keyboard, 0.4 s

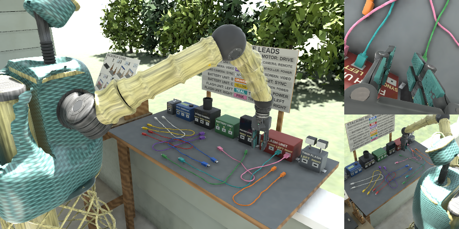R 414 664 1198, 1 100 0, -84 1 54, 35. Base. Camera 739, -1 38 92, 100 2 0

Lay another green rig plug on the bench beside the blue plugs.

> a45 f11 w33 q7 B 0 0 -0.1
